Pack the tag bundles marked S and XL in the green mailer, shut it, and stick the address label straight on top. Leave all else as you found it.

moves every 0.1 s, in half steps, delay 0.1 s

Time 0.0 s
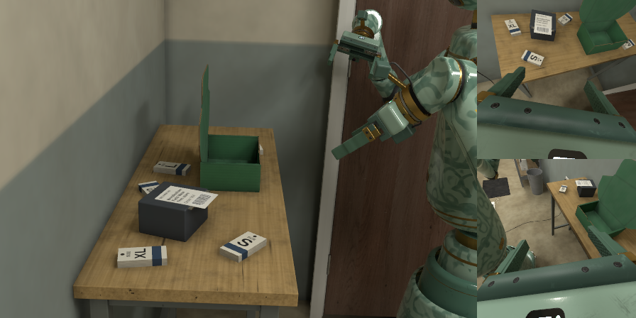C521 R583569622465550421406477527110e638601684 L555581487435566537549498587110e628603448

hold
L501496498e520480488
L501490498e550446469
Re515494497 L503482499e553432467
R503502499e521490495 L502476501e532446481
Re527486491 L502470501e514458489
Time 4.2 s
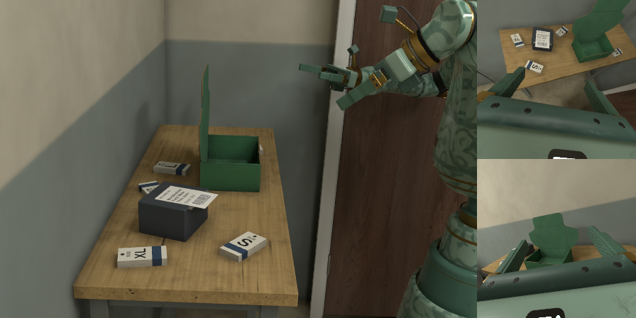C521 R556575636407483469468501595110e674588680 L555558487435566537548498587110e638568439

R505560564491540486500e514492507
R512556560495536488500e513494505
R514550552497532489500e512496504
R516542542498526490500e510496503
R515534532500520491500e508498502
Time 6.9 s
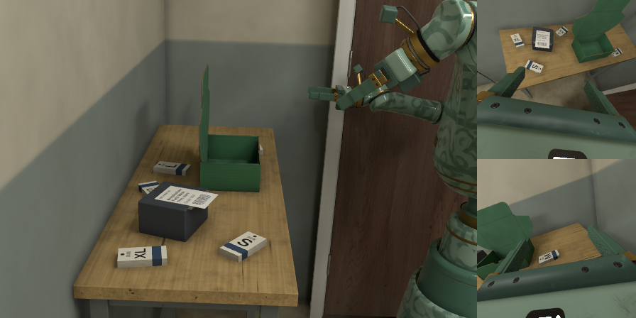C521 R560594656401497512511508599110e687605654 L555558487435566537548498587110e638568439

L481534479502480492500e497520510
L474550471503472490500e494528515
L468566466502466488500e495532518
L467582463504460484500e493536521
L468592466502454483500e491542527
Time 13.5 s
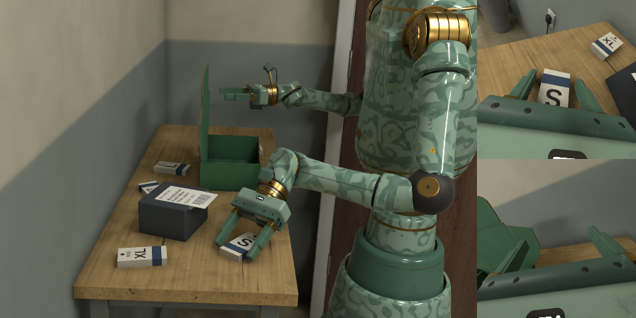C521 R492594643401497485484508598110e615605675 L503634479448558437423500563071e596600482

hold
L500500500500500500495
hold
L500498500500500500495
hold
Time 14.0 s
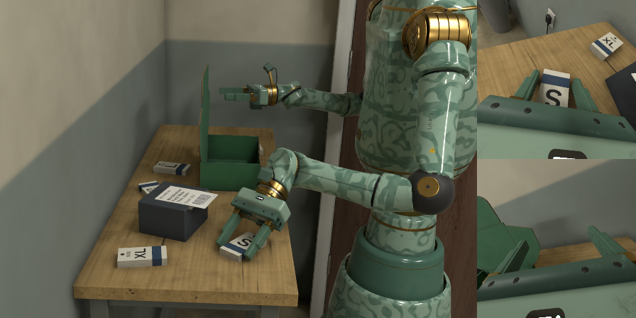C521 R492594643401497485484508598110e615605675 L503634479448558437423500563061e596600482

L502498501500500500495
L502500501
L500500500500500500495
hold
L500500500500500500495
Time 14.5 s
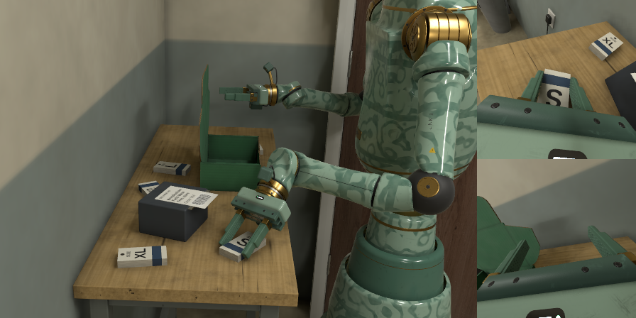C521 R492594643401497485484508598110e615605675 L503634479448558437423500563048e596600482

hold
L500486500500500500495
L500462500
L502444505
L504442518500502500500
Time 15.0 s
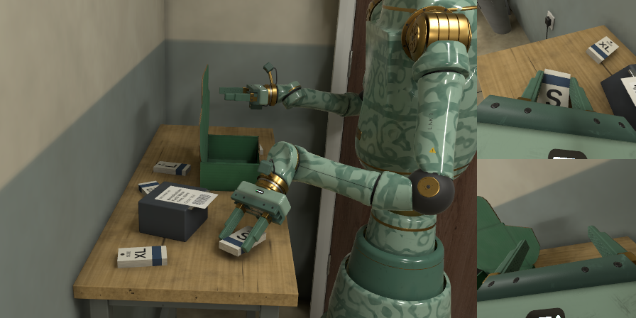C521 R492594643401497485484508598110e615605675 L503629479448558437423500564047e596600482

L506446546501508498500
L509448579503512495500
L509452604504516493500
L509458617504520493500
L507466625504524493500
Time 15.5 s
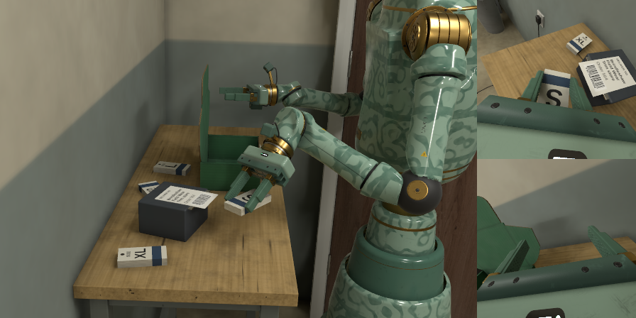C521 R492594643401497485484508598110e615605675 L505615498444561444430501571047e594604490

L505472629504528493500
L503476630504530493500
L502482632505532494500
L498486634505536494500e471502557
L498490634504540493500e468498549
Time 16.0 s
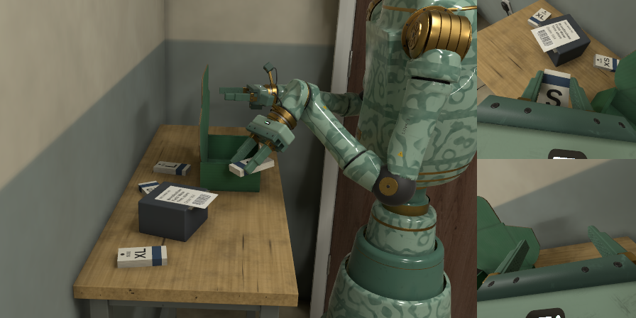C521 R492594643401497485484508598110e615605675 L506609532436567462451502587047e588609510

L497492636504542493500e465494545
L496494633505544496500
L496492631505546498500
L497492627505546498500
L499492607503540499500
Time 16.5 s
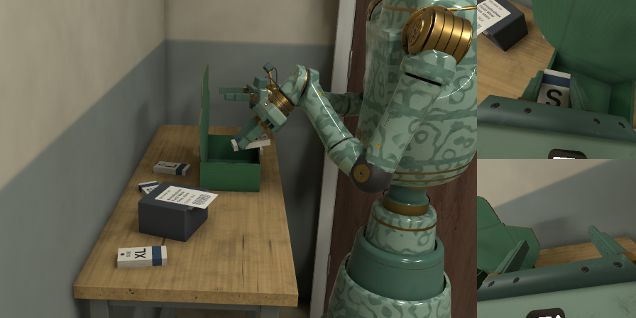C521 R492594643401497485484508598110e615605675 L505606568429570491489501599047e579607521

L499492580502532501500
L501494550502522501500
L501496521
hold
hold
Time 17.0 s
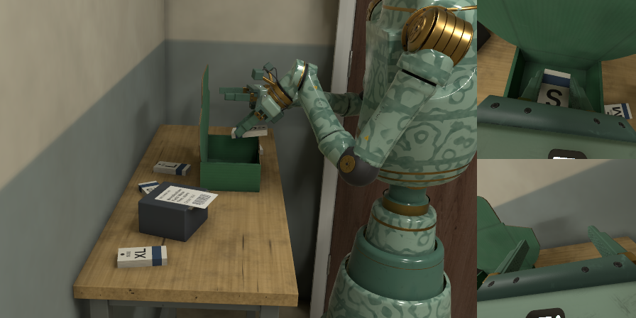C521 R492594643401497485484508598110e615605675 L505604583428569506509500600047e572605525

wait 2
L476520508500498496500
L452542518501494494500
L445554519500492491500
L454560515500492491500
L466562509501494494500
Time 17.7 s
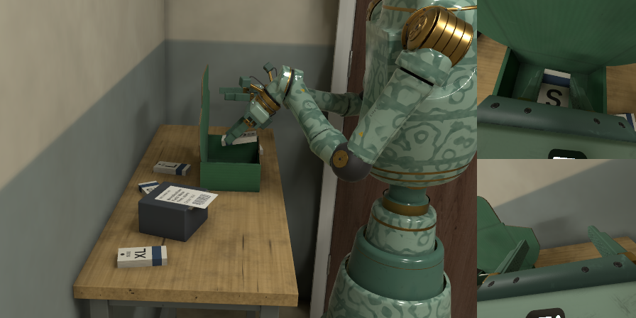C521 R492594643401497485484508598110e615605675 L497612586431573503505500600047e568602526

L477560506
L484554501
L489548499
L492542498
L496536498500500500516
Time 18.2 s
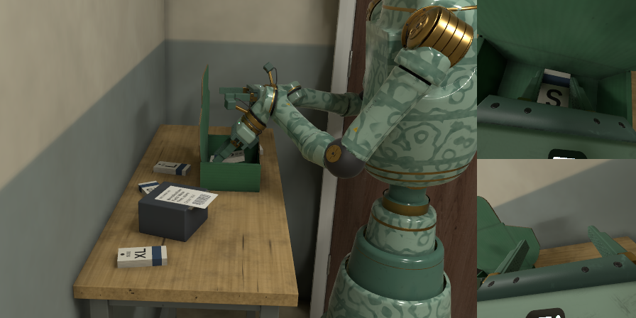C521 R492594643401497485484508598110e615605675 L491627587433574502503500600047e564600525

L498520499
hold
hold
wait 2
L507472499
L514446498
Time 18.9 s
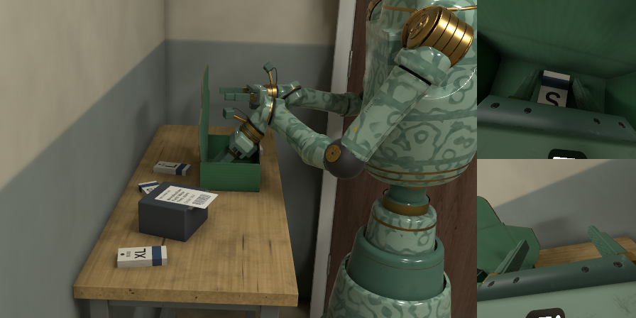C521 R492594643401497485484508598110e615605675 L490632587433575502503500600063e564600525

L518436496
L514436487500498500500
L510442458500496500500
L507448425499496497500
L504454396499494497500
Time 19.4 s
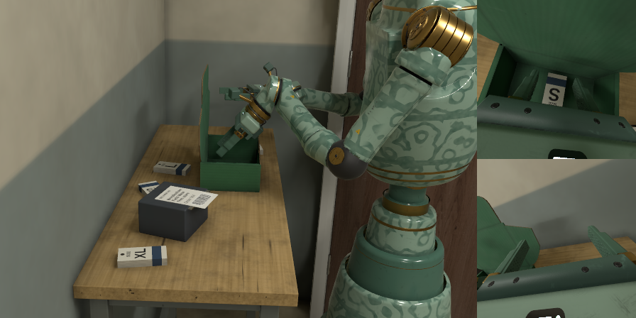C521 R492594643401497485484508598110e615605675 L494617583433574501501500600063e566601525

L500458383499494497503
L494464376499494497500
L487468372499494497503
L482474374499492497500
L478478372501492498503e509484426
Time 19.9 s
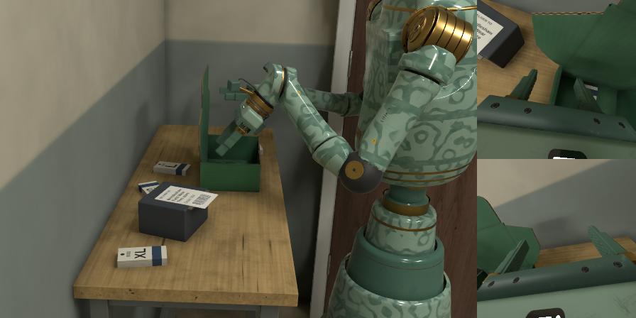C521 R492594643401497484484508598110e615605675 L493607553435576498497500600069e570602508

L474484372501494498500e511480422
L469490376499494497500e508472423
L462496377498494499500e507466425
L457500379500494500505e507466434
L451508380501494498500e504468444
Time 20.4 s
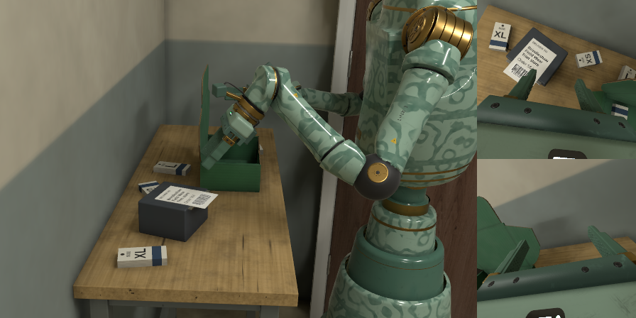C521 R492594643401497485484508598110e615605675 L485603520437577495492500600072e573596488

L446514387499496497503e497468458
L441522391498496499500e489472469
L437528395500494500500e481474481
L432536404500494500500e469476495
L430538412500496500500e461476505
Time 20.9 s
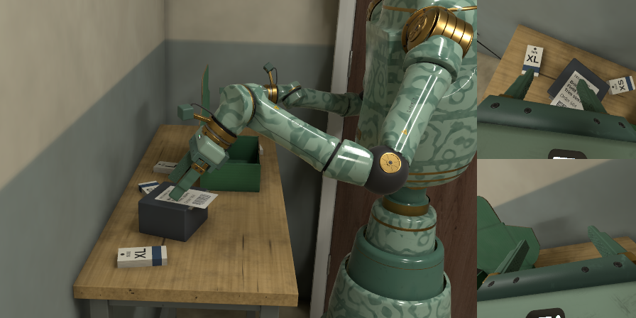C521 R492594643401497485484508598110e615605675 L468609487439579492486499599080e569586477

L444534430
L459524449498498499500
L478512473
L492504494
hold
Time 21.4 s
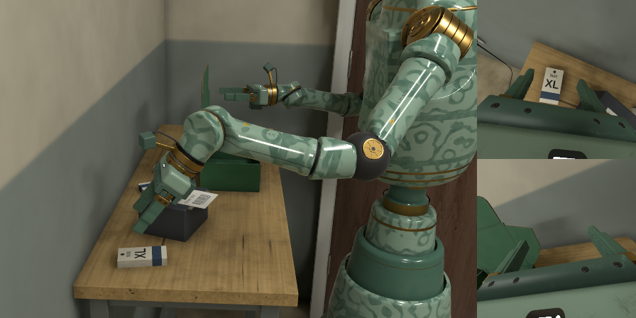C521 R492594643401497485484508598110e615605675 L457615472440579491485500599080e562582478

hold
hold
hold
hold
L501500503
hold
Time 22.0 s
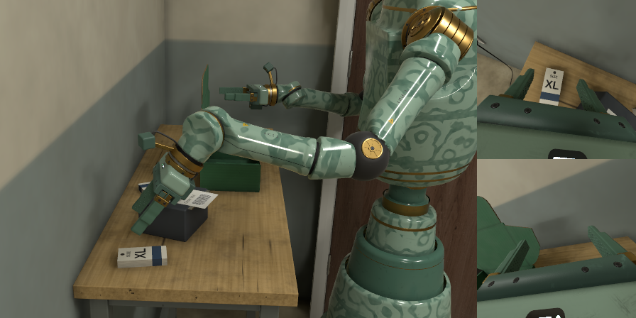C521 R492594643401497485484508598110e615605675 L457616473440579490485500599080e562582478

hold
hold
L496522500
L489546499
L486556497
L486552497
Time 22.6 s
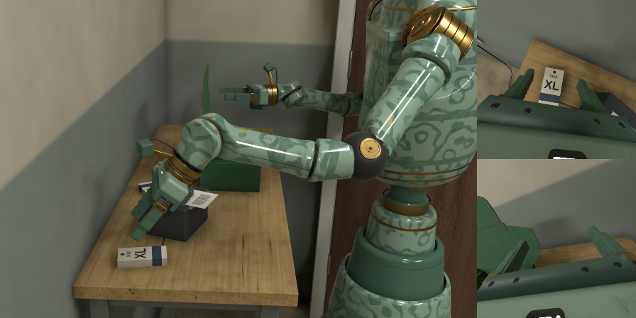C521 R492594643401497485484508598110e615605675 L456620473440579490484500599080e561583480

L488544498
L489542499
L489536499
L490528497
L496516500
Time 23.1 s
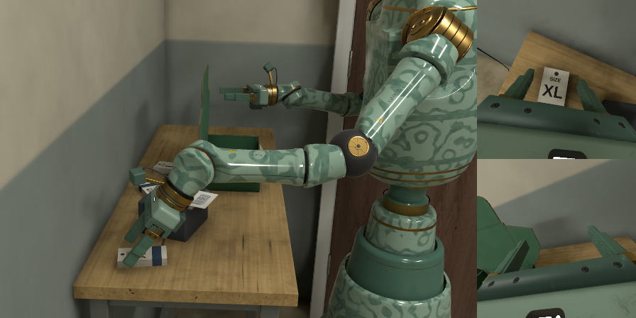C521 R492594643401497485484508598110e615605675 L452633472440579490485500599080e557583484

hold
hold
L500498500
hold
L500498500500500500495
hold
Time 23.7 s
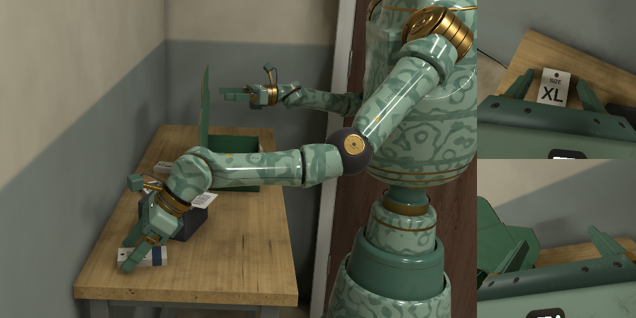C521 R492594643401497485484508598110e615605675 L451635472439579490484500599080e556582485

L500498500500500500495
hold
L502500501500500500495
hold
L501498498500500500495
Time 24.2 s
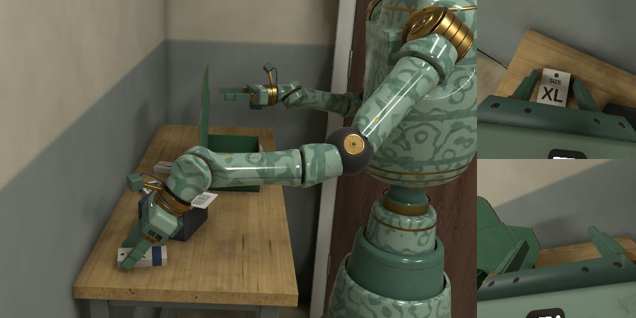C521 R492594643401497485484508598110e615605675 L451635472440579490485500599065e556582485

hold
L500500500500500500495
hold
L502498501500500500495
hold
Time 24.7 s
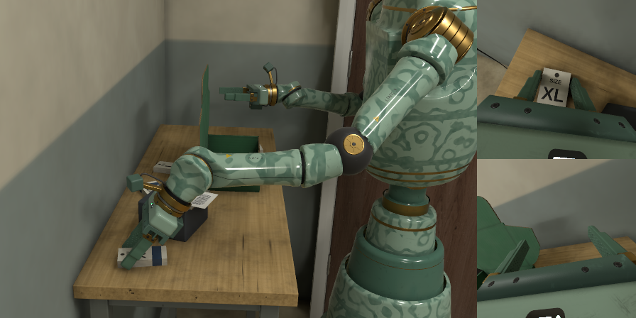C521 R492594643401497485484508598110e615605675 L451635472440579490485500599050e556582485

L500500500500500500495
L500500500
L500500500500500500495
hold
L500496500500500500495
L500474500
L503448499
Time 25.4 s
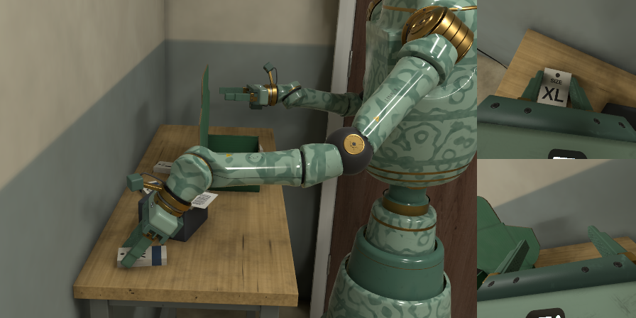C521 R492594643401497485484508598110e615605675 L451635472440579490484500599047e556582485

L513430500
L526422507501502503500e530506473
L550418521501504503500e547514466
L571418541499506502500e558516462
L581428565499506502500e558518471
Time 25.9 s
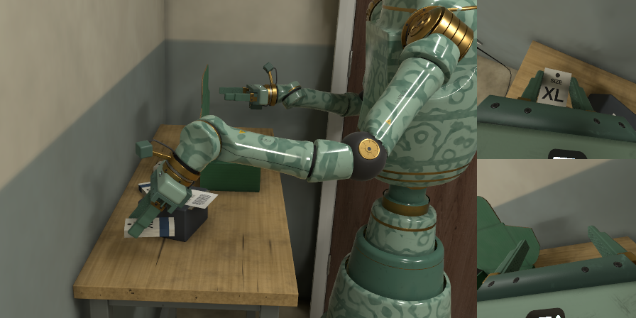C521 R492594643401497485484508598110e615605675 L457617474438578491486500599047e563583479

L579444583499506502500
L572460600501506503500
L564474612502508501500
L557486620502508501500e509532531
L553494624501508503500e503538547
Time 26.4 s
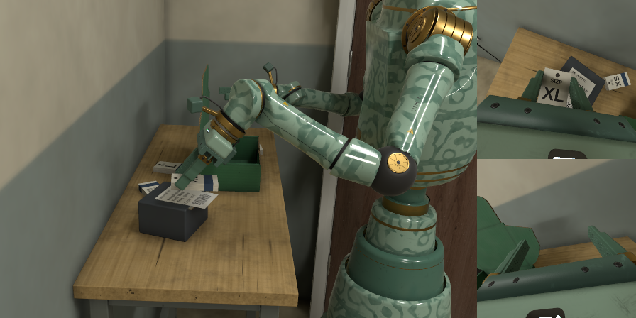C521 R492594643401497485484508598110e615605675 L477603496436576494491500600047e574588475

L548498624501506503500e498538555
L545502627501506503500e495536563
L542506628501508503500e495536571
L540508627500508504500e495534576
L538510628500508504500e497530580
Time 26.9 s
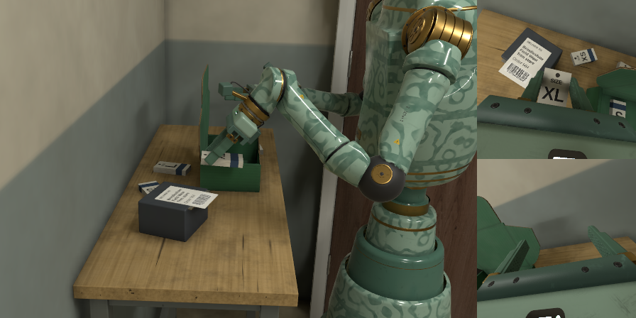C521 R492594643401497485484508598110e615605675 L489603529433575498497500600047e574598490

L538510628500508504500e498526582
L538508628500510504500
L538508628500510504500
L536504618503508504500
L537500607503508504500
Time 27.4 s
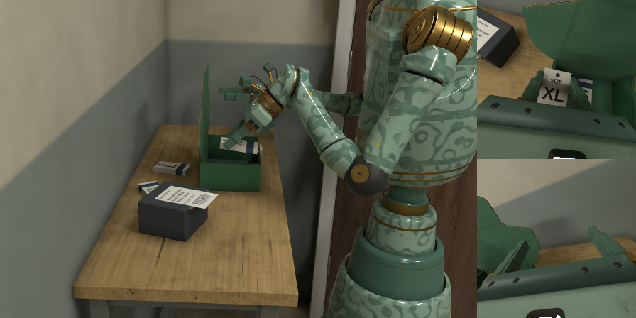C521 R492594643401497485484508598110e615605675 L499605563430572503505501600047e573604511

L532496582501506503500
L523494555501504503500
L513496527
hold
hold
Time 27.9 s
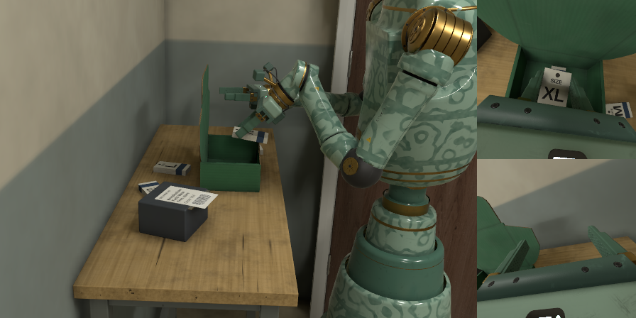C521 R492594643401497485484508598110e615605675 L506605582429570507509500600047e574605524

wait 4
L501498498
hold
hold
hold
R500500500 L500502500
Re504494493 Le504492493
R500502500e506488488 Le504482488
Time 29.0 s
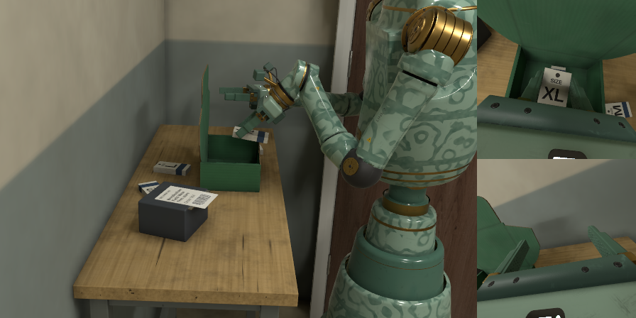C521 R492594643401497485484508598110e615605675 L506605582429570507509500600047e574605524

Re508480480 Le505472482
Re510478476 L501502498e505466478
Re509474473 Le505460478
R500500500e508472471 Le507458479
Re508470471 Le506458480
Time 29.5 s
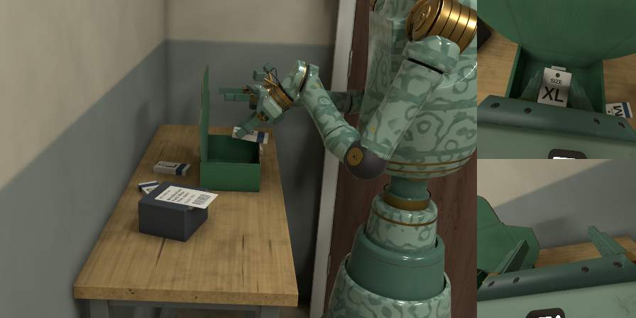C521 R492594643401497484484508598110e617600670 L506605582429570507509500600047e575598520

R502500501e507472474 L503498499e504462484
Re506476476 Le505466487
Re503480481 L500498500e502474492
R500496500 L500498500e501482494
Le501492498
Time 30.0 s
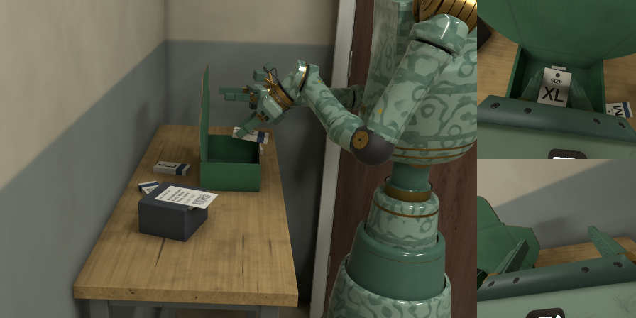C521 R492594643401497484484508598110e618593663 L506605582429570507509499600047e576588516

R500498500
L500498500499500502500
hold
hold
L478514511499498493500
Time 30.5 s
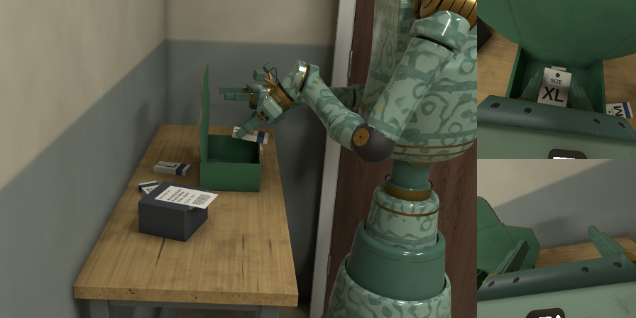C521 R492594643401497484484508598110e618592663 L506605582428569507509500600047e576587516

L456532524499494484500
L450548528499490479500
L459554522498492481500
L471556512499496488500
L479554505502498496500
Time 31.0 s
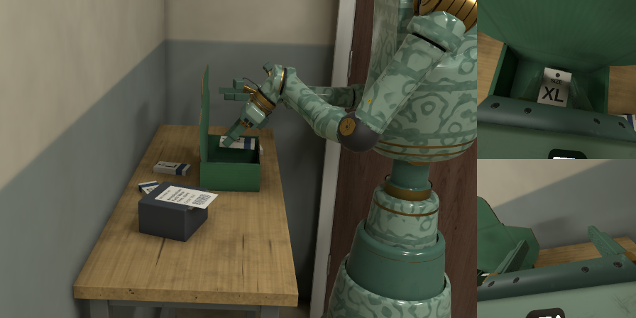C521 R492594643401497484484509598110e618592663 L497614586437578502504501600047e570584525

L486550502
L491544500
L495540497
L497534496500500500516
L499520497
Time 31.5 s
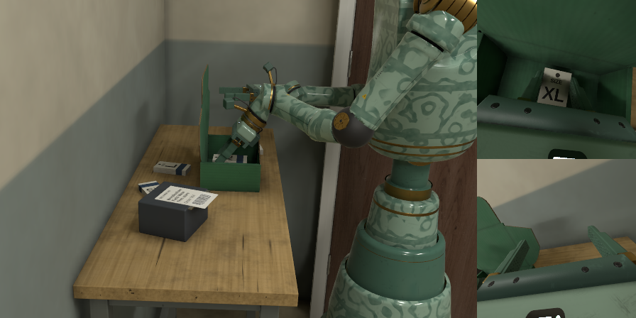C521 R492594643401497484484508598110e618592663 L493627587439579502503500600047e567582526

hold
hold
hold
hold
R498484479470498493500 L507470499
R495470457438496486497 L513442500503500499500
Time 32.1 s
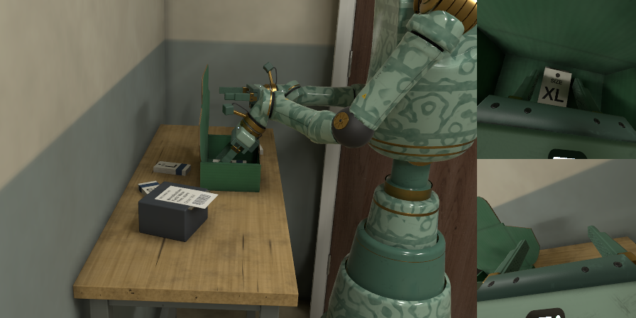C521 R492594643401497484484510598110e618592663 L493630587439579501503500600063e567582526

R500466444425492479500 L517426498509496496500
R507472438426490473487 L518424491520488492500
R512476438427488467500 L517422475538476483500
R514478438430486462487 L516424456553466476495
R513480439436486458500 L511428440559460469500
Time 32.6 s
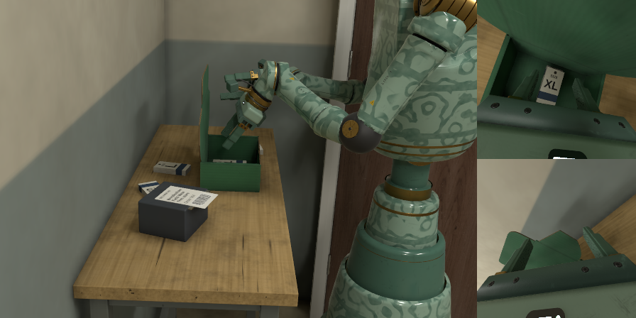C521 R493587628403508476489573568082e615591665 L497610583445583512490480597063e571585524

R510480442441486454490 L506434431559458465500
R499482459444488451500 L504440428557456460495
R489488483451488450489 L500446426552456457500
R480496508454490445500e430468549 L495450423547456452495
R476506526456490437490e427456559 L488454422546458450500
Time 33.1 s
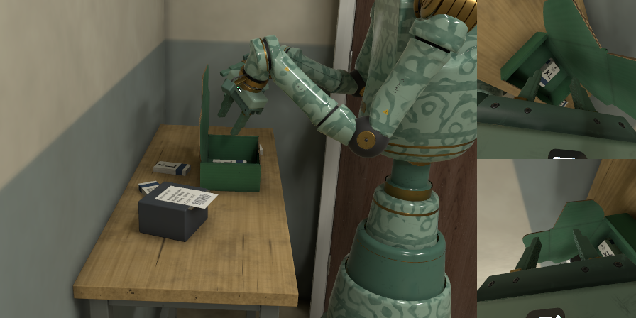C521 R493582618416531456523595523060e603588671 L498594564465586537444449565048e575587524

R475512535459492431500e424446560 L480462422544460446495e444466442
R482512536465492428490e425438554 L471468422538460443500e440454406
R484512535470494424500e422436543 L458480424536458440497e439446414
R486510536475496422500e418434528 L448492435532460438500e439440444
R489512535482496421500 L446504456525466443500
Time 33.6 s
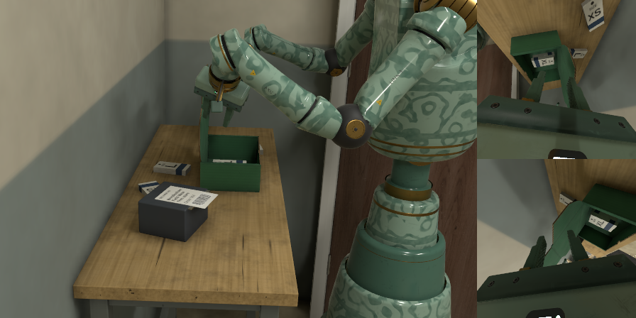C521 R487586627449559437577564498040e583574685 L490586544490580560406473520040e562577510

R490508533487496421500 L451508473519474454500
R492506532492496424500 L472506488512486472500
R492502529497496431500 L491502495503494490500
R497498519502498456500
R501498507 L502500501
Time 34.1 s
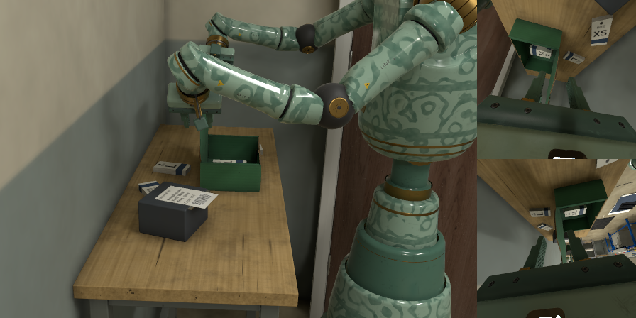C521 R484588635496572431600503497040e560556683 L482588539502573568400501503040e551566506

hold
hold
R495512479 L505516516
R492524460 L509534531500498500500
R493534453 L509540539
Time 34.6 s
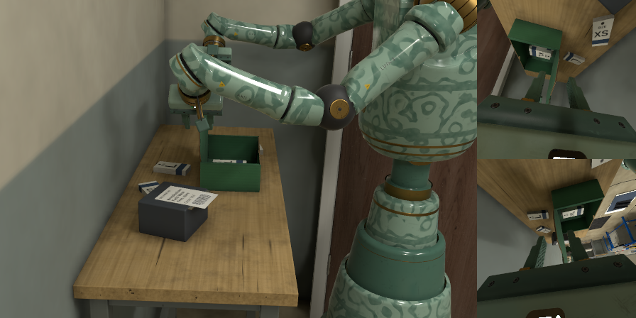C521 R484589632498573432600500497040e557554681 L483590541502573568400500503040e551567507

R496536460 L507536535
R500534466 L503534533
R500530473500500500495 L501530528500500500495
R501518485 L500518518
R501506494500500500495 L499506506500500500495
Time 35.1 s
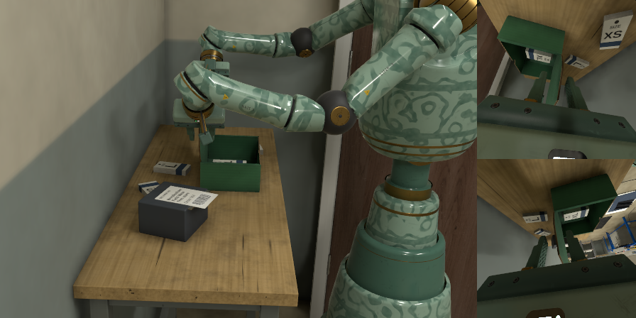C521 R483598623498573432600500497035e556558674 L484599550502573568400500502035e554571513

hold
R502500501500500500495 L501498498500500500495
hold
R502500501500500500495 L500498500500498500495
R500498500 Le503504508
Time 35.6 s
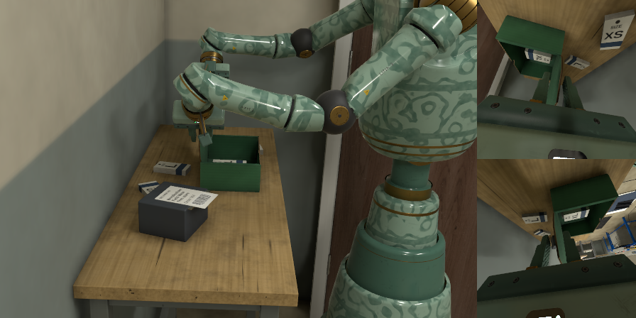C521 R483599623498573432600500497020e556558673 L483599550502573568400501502020e554571514

R500498500500500500495 L502498501500500500495
hold
R503498499499500502495 L500498500500500500495
hold
R502500501500500500497 L503500499500500500497
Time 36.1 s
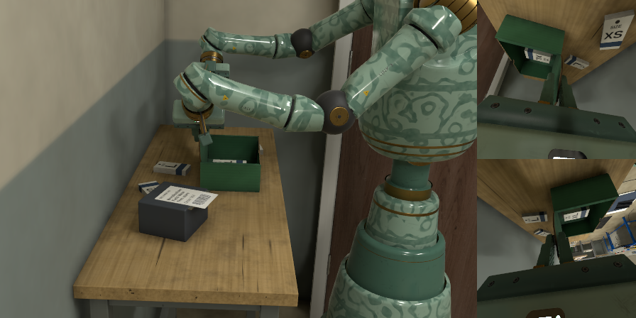C521 R483598623498573432600500497010e556558673 L483599550501573568400501501010e554571515

hold
R500498500500500500497 L502500501500500500497
L500498500
hold
hold
hold
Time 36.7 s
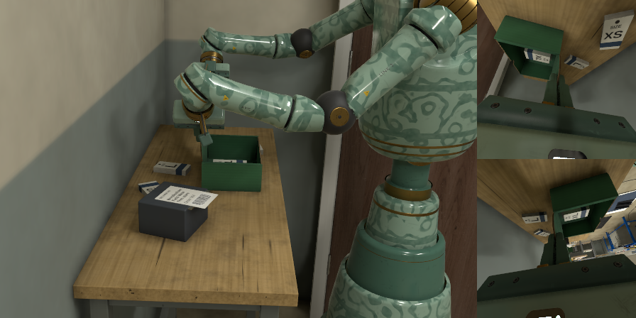C521 R483598623498573432600500497002e556558673 L483599550501573568400500501002e554571515

R501498498500500500504 L502500501500500500504
hold
hold
L502498501
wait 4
R511498497500526500500 L511500501500476500500
R522498496500550500500 L521500502500452500500
R531498493499560502500 L530500507500440500500e584566516
R528498490500560500500 L528500508500438500500e581556531
